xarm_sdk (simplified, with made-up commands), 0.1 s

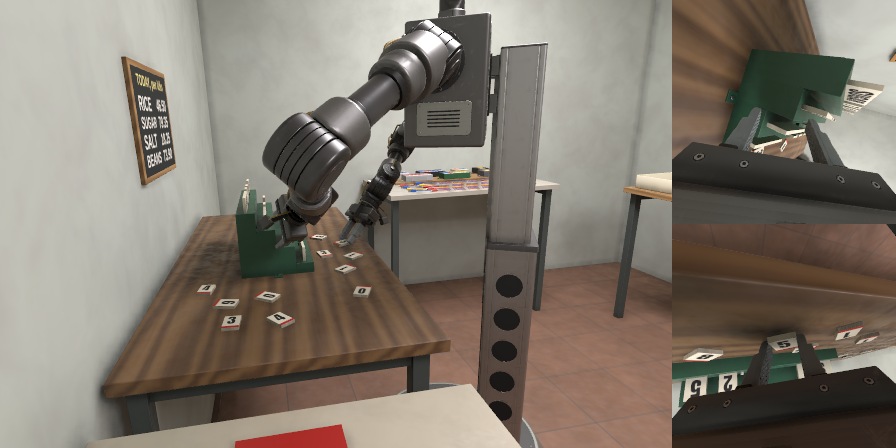R 374 -104 25, 39 59 -71, -83 55 0, 35. L 455 216 131, 69 -49 -54, 37 -41 83, 62. Base. Camera -50 1133 419, 34 -91 -25, -94 -34 -4
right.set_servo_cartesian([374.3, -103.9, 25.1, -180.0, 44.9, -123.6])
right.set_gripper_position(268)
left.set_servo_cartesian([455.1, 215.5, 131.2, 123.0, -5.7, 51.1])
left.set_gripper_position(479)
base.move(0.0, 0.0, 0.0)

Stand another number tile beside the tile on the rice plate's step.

right.set_servo_cartesian([378.6, -102.2, 53.1, -175.9, 44.3, -117.7])
right.set_gripper_position(191)
left.set_servo_cartesian([455.2, 215.7, 131.1, 123.0, -5.7, 51.1])
